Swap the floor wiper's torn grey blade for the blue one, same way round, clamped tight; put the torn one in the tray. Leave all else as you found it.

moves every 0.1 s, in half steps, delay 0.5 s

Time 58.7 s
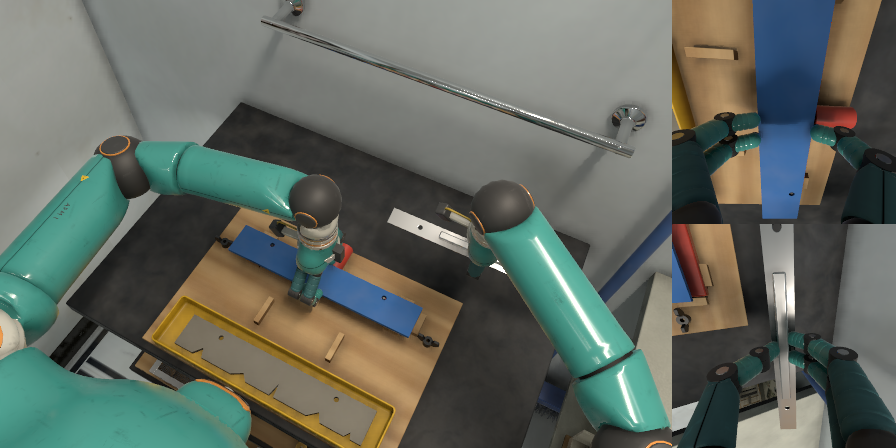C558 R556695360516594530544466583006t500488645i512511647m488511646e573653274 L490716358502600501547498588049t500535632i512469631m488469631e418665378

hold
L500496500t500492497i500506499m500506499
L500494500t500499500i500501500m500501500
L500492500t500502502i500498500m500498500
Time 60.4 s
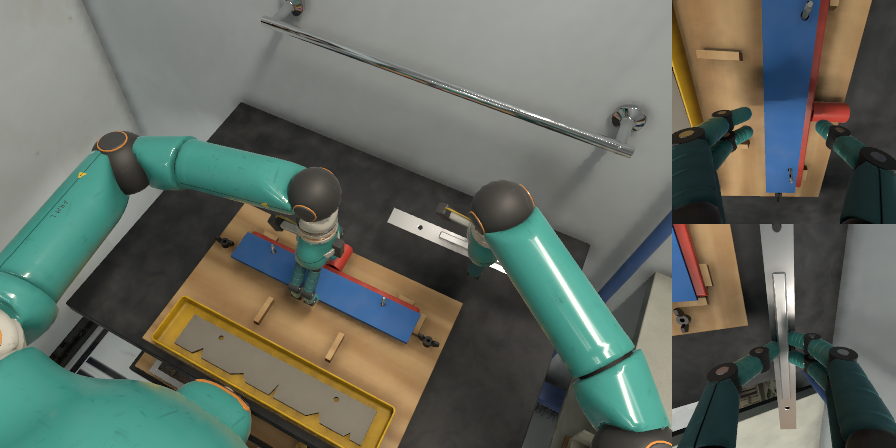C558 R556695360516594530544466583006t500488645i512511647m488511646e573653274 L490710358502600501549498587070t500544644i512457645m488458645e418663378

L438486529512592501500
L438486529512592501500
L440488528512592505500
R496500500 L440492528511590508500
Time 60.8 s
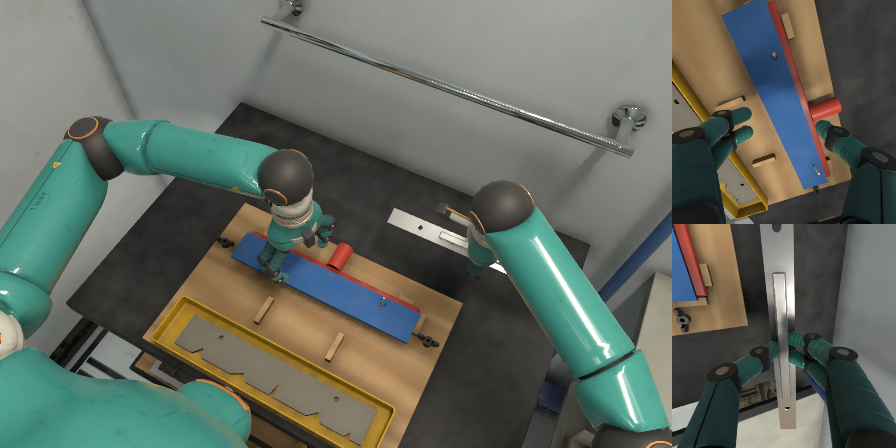C558 R556695360516594530544466583006t500488645i512511647m488511646e573653274 L480704362504600506584493554069t500544643i512457645m488458645e410658381

R478504501496500502500 L440492528513590511500
R454508502493500504500 L440492528516590517500
R425512504488500504500 L440494528517588518500
R407516505487500505500 L440494528517588518500
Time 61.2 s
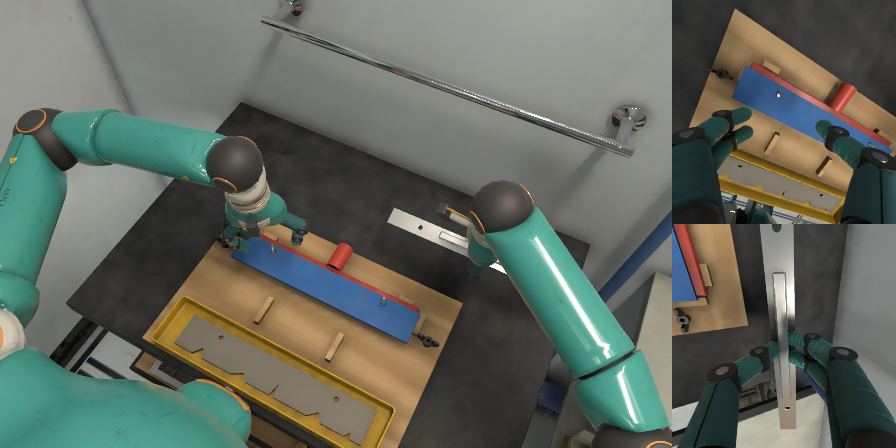C558 R556695360516594530544466583006t500488645i512511647m488511646e573653274 L467701369509599511599492489069t500544643i512457645m488458645e393655382

R396516506486500508500 L440496528517590518500
R396518506486500508500 L440494528518590520500e432474475
R396518506486500508500 L440494528518588520500
R395518504484500509500e452506562 L440494528517588518500
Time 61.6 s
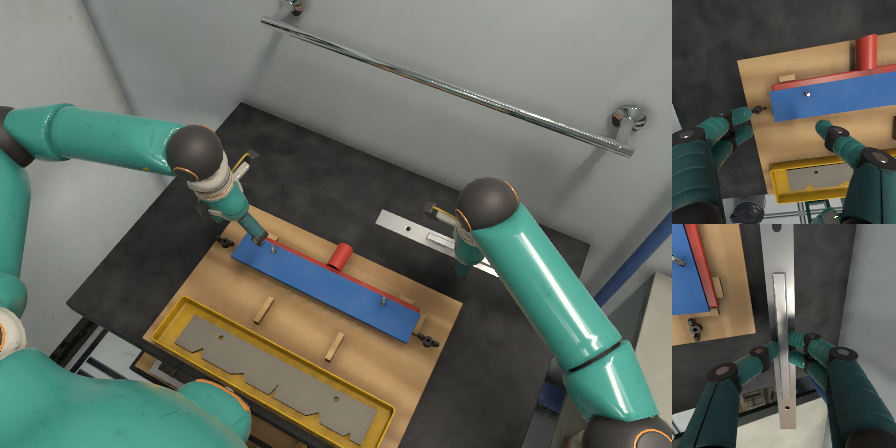C558 R549696360514595527545469584006t500488645i512511647m488511646e572654277 L454699375509598516571505429069t500544643i512457645m488458645e378652381

R398518505484500509500 L445496525516580517500
R403518505486500508500 L452496521512568514500
R414522505488500507500 L473498512507542510500
R429520504492500507500 L491498505
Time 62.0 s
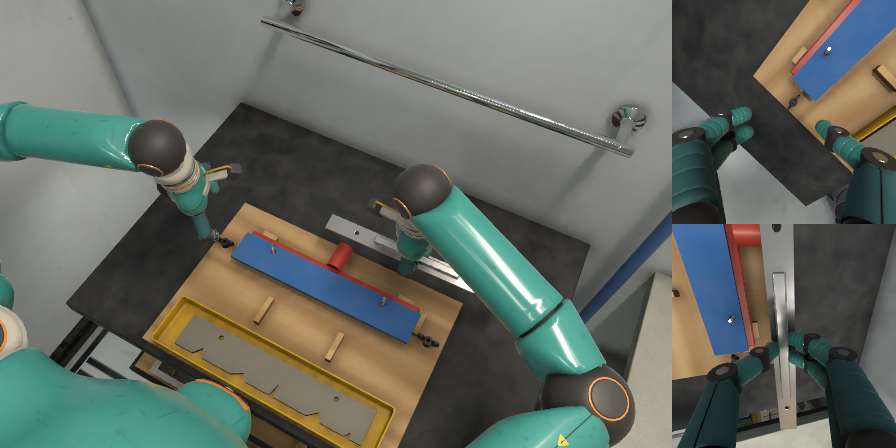C558 R527700361509598517546481587006t500488645i512511647m488511646e565657290 L442698381508597523511522403069t500544643i512457645m488458645e364648376

R445520503492500507500
R456518503493500504500
R471510502
R487504500
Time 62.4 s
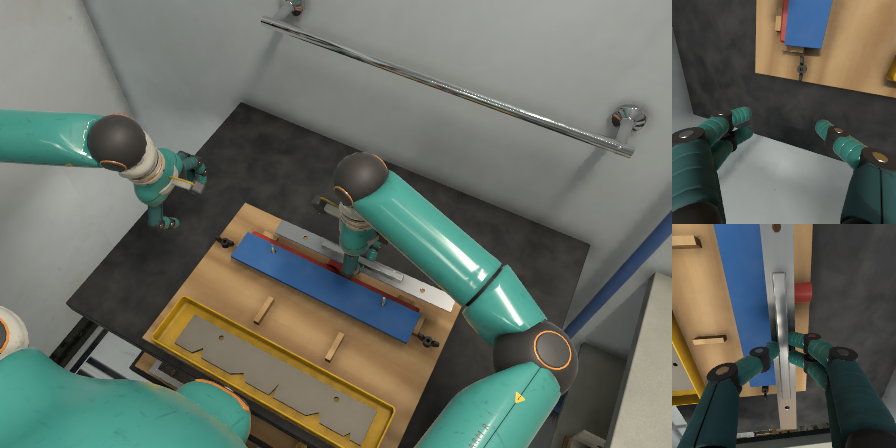C558 R505705362504600506547493588006t500487645i512511647m488511646e554659303 L431697386512595528458530415069t500544643i512457645m488458645e350643368

hold
hold
R500500500
hold
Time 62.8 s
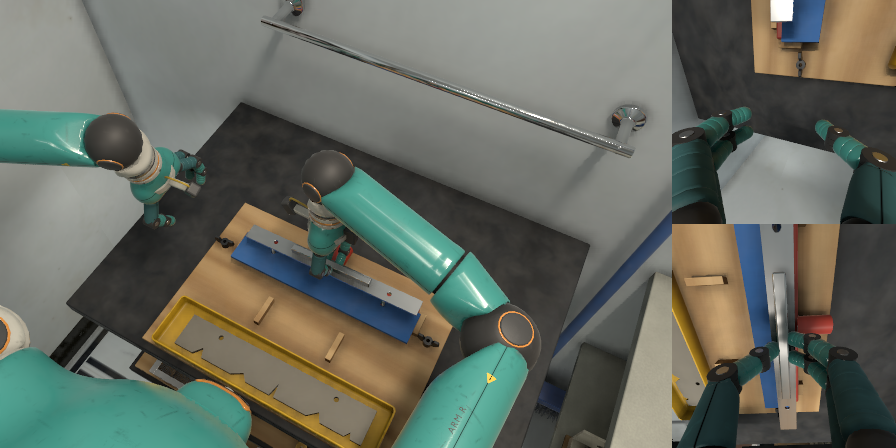C558 R493709363500600500547500588006t500488645i512511647m488511646e546662310 L430697386512595528455531416069t500544643i512457645m488458645e349642367

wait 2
Lt500505502i500496501m500495501
Lt500515504i500486503m500486503
Lt500524503i500475503m500477503
Lt500526500i500475501m500478501
Lt500517499i500485500m500485500
Li500491499m500489499
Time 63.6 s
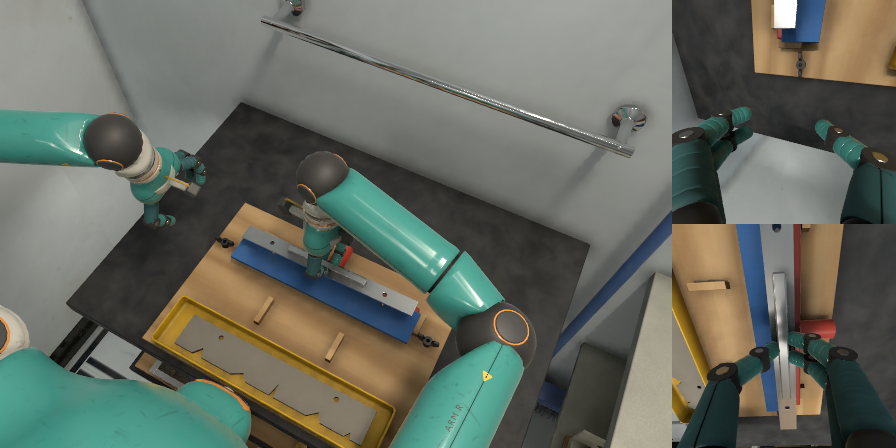C558 R492709363500600500547500588006t500488645i512511647m488511646e545662310 L430697386512595528455531416069t500544643i512457645m488458645e349642367

Lt500503499i500496499m500494499
hold
Lt500496500i500504500m500504500
R500502500499500503500 Lt500487500i500512500m500511500
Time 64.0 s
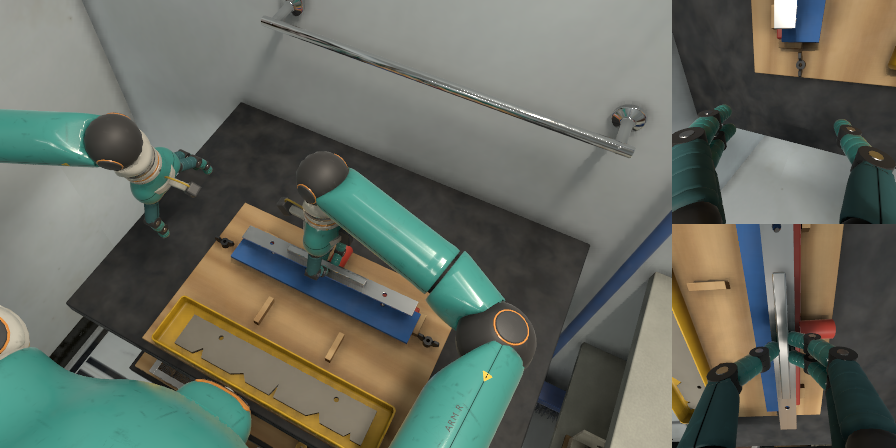C558 R492709363500600500547500588006t500488645i512511647m488511646e545662310 L430697386512595528455531416120t500570646i512431648m488434648e349642367

R500506500500498504500 Li500512500m500511500
R501510502 Lt500490499i500511499m500510499
R501508502501500502500 Lt500493499i500511499m500510499
R499508498 Lt500495500i500511500m500511500
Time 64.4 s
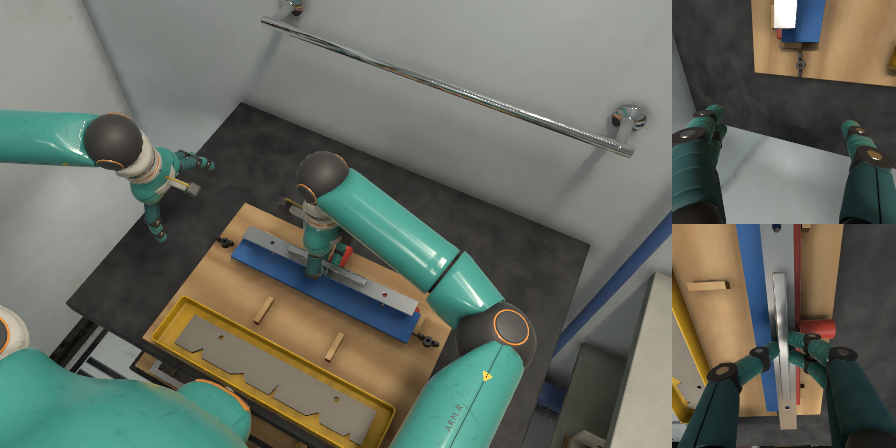C558 R492709363500600500547500588006t500488645i512511647m488511646e545662310 L430697386512595528455531416126t500575645i512426647m488427647e349642367

R498506496 Lt500495500i500512500m500512500
R499506498 Lt500494500i500513500m500512500
R500506500 Lt500493500i500512500m500512500
Lt500492500i500512500m500512500
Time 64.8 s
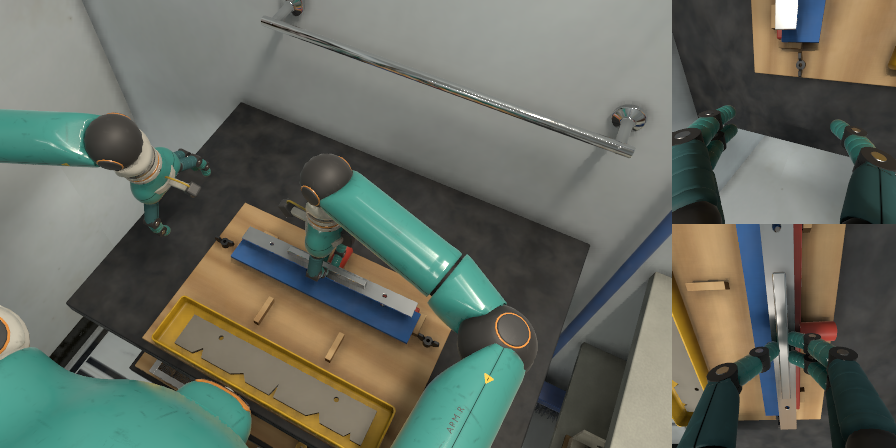C558 R493711363498600500546500589006t500488645i512511647m488511646e545664310 L430697386512595528455531416103t500561645i512441647m488440647e349642367

Lt500491500i500512500m500512500
Lt500491500i500512500m500512500
Lt500491500i500512500m500512500
Lt500491500i500505500m500505500
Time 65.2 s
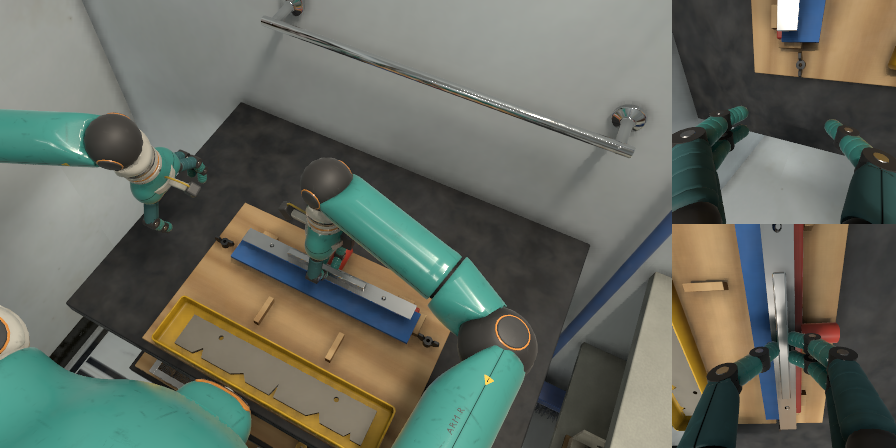C558 R492712363498600501547500588006t500488645i512511647m488511646e545665309 L430697386512595528455531416082t500554645i512455646m488454647e349642367

Lt500488500i500505500m500505500
Lt500488500m500504500
Lt500492500i500501500m500501500
R500500500 Lt500496499i500505499m500506499
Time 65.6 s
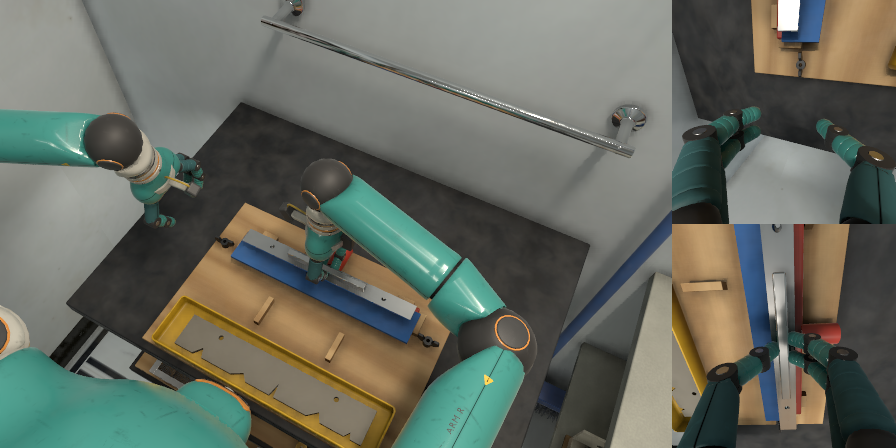C558 R492713363498600501547500588006t500488645i512511647m488511646e545665309 L430697386512595528455531416059t500544645i512469647m488467647e349642367

R500506500 Lt500496500i500501500m500501500
R500514500 Lt500494499i500504499m500505499
R500518500 Lt500500501i500499500m500499500
R501518502 Lt500499500
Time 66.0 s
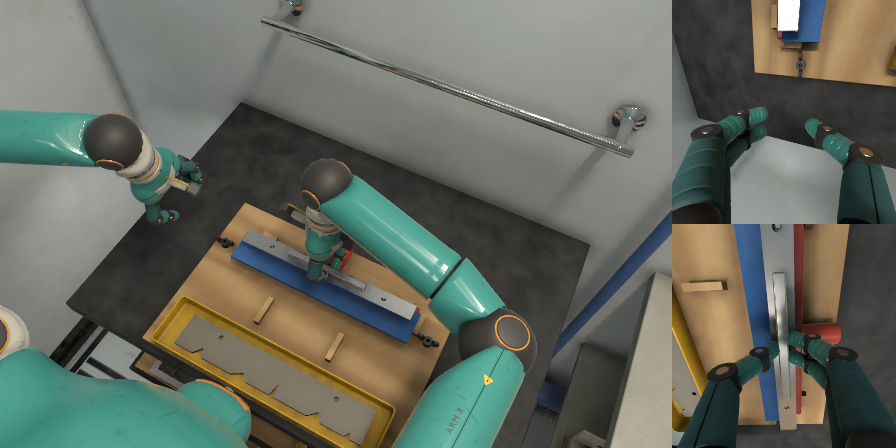C558 R492713363498600501547500588006t500488645i512511647m488511646e545665309 L430697386512595528455531416040t500531645i512475647m488474647e349642367

R500512500 Li500498501
R500504500 Lt500499500
hold
R500500500
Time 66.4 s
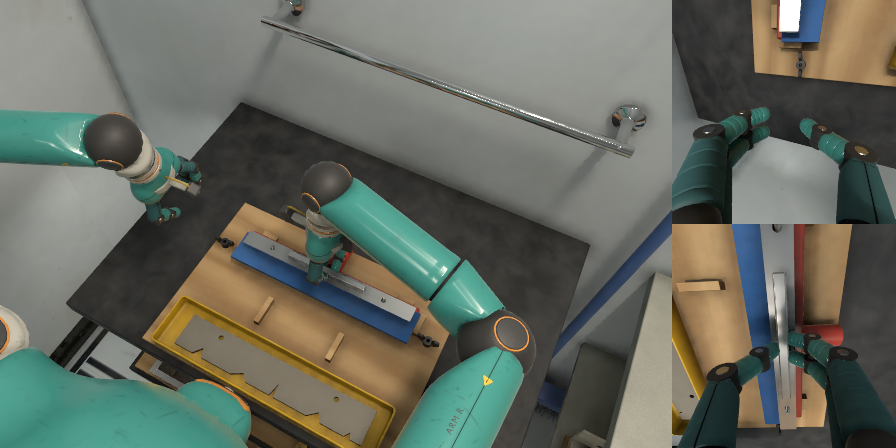C558 R492715363498600500547501588006t500488645i512511647m488511646e545666309 L430697386512595528455531416031t500525645i512477646m488477646e349642367

Rt500518491i500485493m500486494
Rt500509496i500493497m500494497
Rt500499500i500501500m500501500
R500496500t500498500i500502500m500502500
R500494500t500497500i500503500m500503500
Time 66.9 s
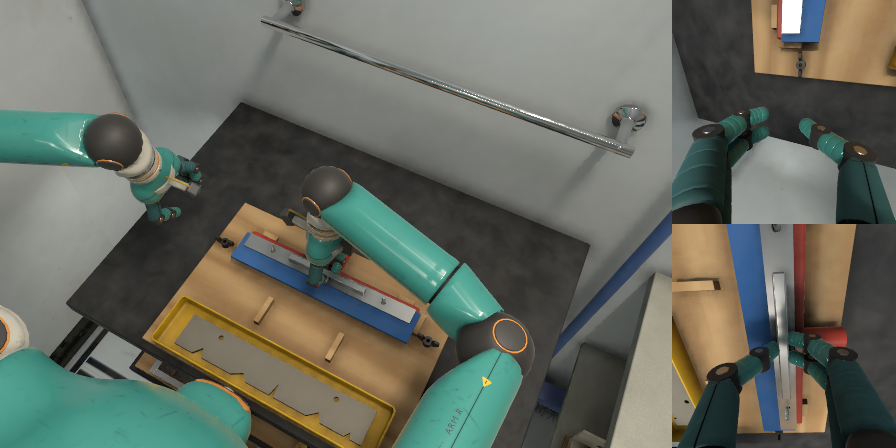C558 R492717363498600501547500588007t500487646i512511647m488511646e545667309 L430697386512595528455531416033t500525645i512475647m488476646e349642367

R500482500t500497500i500503500m500503500 L504504498498500501500
R502466499t500491500i500510500m500509500 L508510498496500502500
R515460490506500499500t500490500i500511500m500510500 L512516496492500502500
R532466476514500497500e545478466 L516520496490502503500
R554476462523500497500 L521524493489502506500
R571482450529500495500 L526528493488500507500
R579490444522502495500 L527532492485500506500
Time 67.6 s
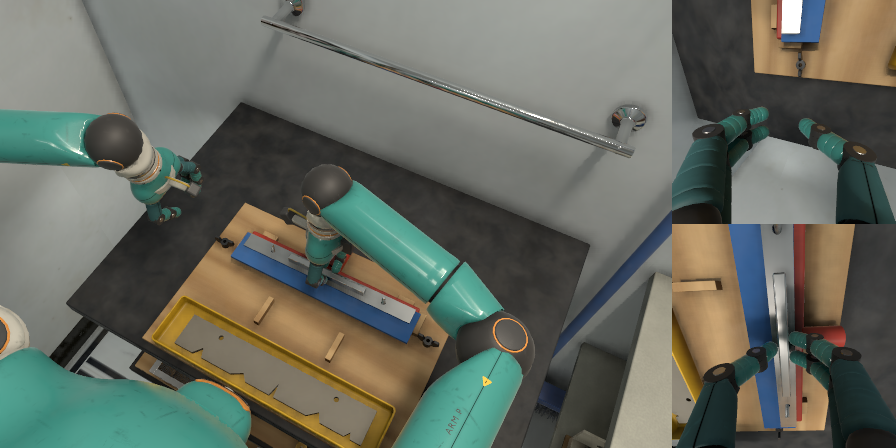C558 R492715363498600501547501588013t500484646i512514647m488514646e545666309 L431698386512595528455530416033t500525645i512475647m488476646e349643368

R581496443509502495500 L527532492485500506500
R581504447497500495500 L526534493485500506500
R579512448492500498500 L524532494486500508500
R578522451485500501500 L522528495488500507500
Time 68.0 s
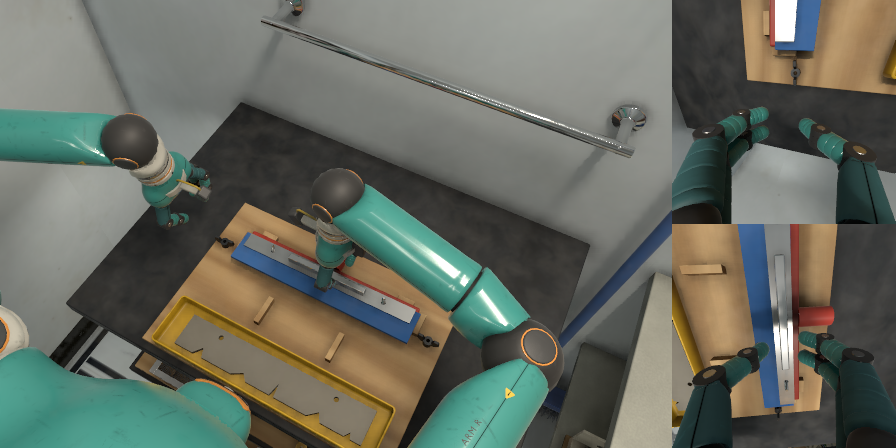C558 R499708359500599511546490588032t500474646i512524647m488523646e554662303 L434702385509597522454523414033t500525645i512475647m488476646e354646371

R575534453475500504500 L521524493488500504500
R560536463473500505500 L515520494490500503500
R543530474478500505500e507498480 L510514497493500504500
R525518484488500502500 L506508499
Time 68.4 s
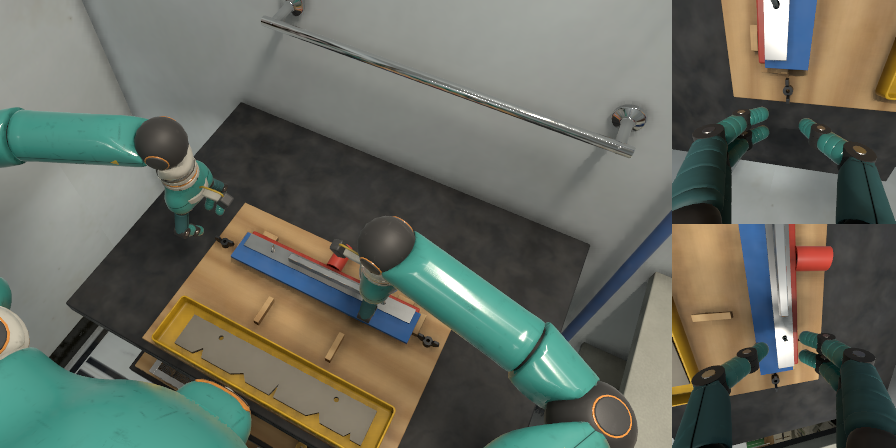C558 R516707347504598520546480586033t500474646i512525647m488524646e568662284 L440709383505599510453511412033t500525645i512475647m488476646e362652376

R511508492 L504504500
R503504496 L502504499
R502502499 L502502499
hold
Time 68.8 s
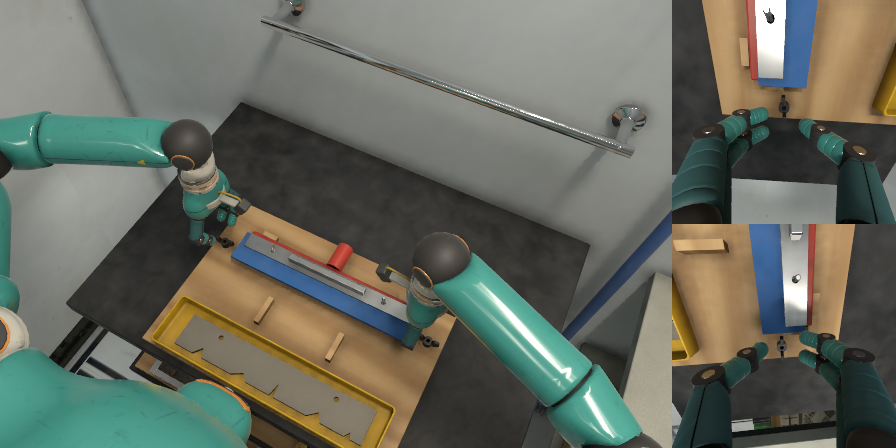C558 R532713337501600506547494588033t500474646i512525647m488524646e574662272 L444714381501600502453502412033t500525645i512475647m488476646e369656378

hold
R501510502500504500500t500502500i500498500m500499501 L498512501500490500500t500499500i500502500m500501500
R502522504500506500500t500506500i500494500m500496501 L499522503500480500500t500495500i500505500m500504500
R499526503 L499526503500484500500i500505500
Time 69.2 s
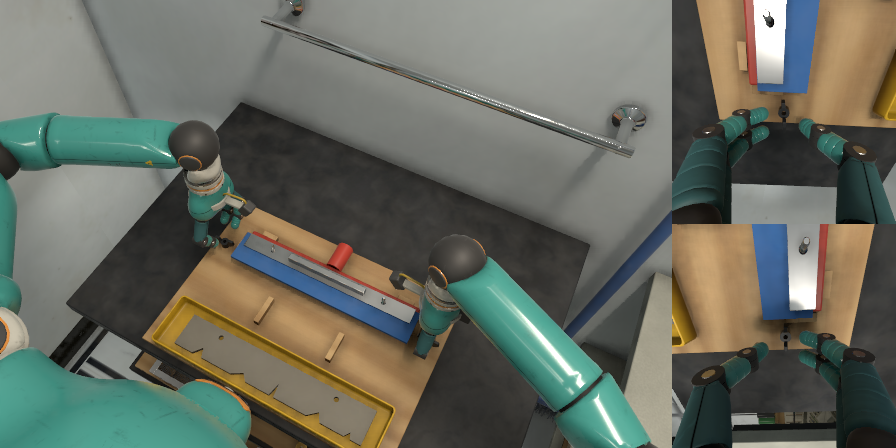C558 R535716334500600500547500588033t500474646i512525647m488524646e574662270 L445715381500600500453500412033t500525645i512475647m488476646e370657379

R500524500t500506500i500494500m500494500 L501524502t500495500i500505500m500504500
R500520500t500506500i500494500m500494500 L500522500t500495500i500506500m500504500
R500518500t500506500i500494500m500494500 L500518500t500495500i500505500m500504500
R500516500t500506500i500494500m500494500 L500514500t500495500i500506500m500504500
